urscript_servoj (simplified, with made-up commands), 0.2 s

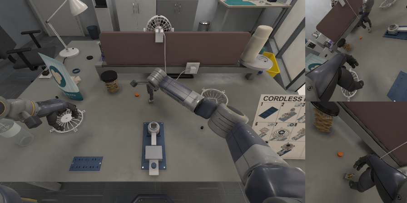R joints 3 67 -69 53 35 -63 42, 663 11 71, 0 -1 -100, 99 14 -1, 42, tips 15 18 125, 24 75 125, 6 75 126, -10 40 66, -22 40 60. L joints 88 54 -63 112 72 -89 -15, 410 345 172, 0 0 -100, -91 42 0, 50, tips 15 -14 124, 23 -79 125, 6 -79 125, -10 -40 66, -21 -39 59. Torso joints 515. Base. Head 0 48. Camera 112 1 624, 67 0 -74, 0 -100 0
right: servoj([0.0559, 1.1647, -1.1987, 0.9288, 0.6071, -1.1025, 0.7407])
right: rq_move(142)
right: set_thumb([0.015, 0.018, 0.125])
right: set_index([0.024, 0.075, 0.125])
right: set_middle([0.006, 0.075, 0.126])
right: set_ring([-0.010, 0.040, 0.066])
right: set_little([-0.022, 0.040, 0.060])
left: servoj([1.5320, 0.9495, -1.0940, 1.9563, 1.2573, -1.5461, -0.2653])
left: rq_move(123)
left: set_thumb([0.015, -0.014, 0.124])
left: set_index([0.023, -0.079, 0.125])
left: set_middle([0.006, -0.079, 0.125])
left: set_ring([-0.010, -0.040, 0.066])
left: set_little([-0.021, -0.039, 0.059])
set_torso([0.515])
set_base([0.000, 0.000, 0.0000])
set_head([-0.0007, 0.8365])

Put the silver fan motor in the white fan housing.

right: servoj([0.0609, 1.1531, -1.1991, 0.9227, 0.6149, -1.0772, 0.7139])
right: rq_move(143)
left: set_little([-0.022, -0.039, 0.059])
set_head([-0.0029, 0.8363])
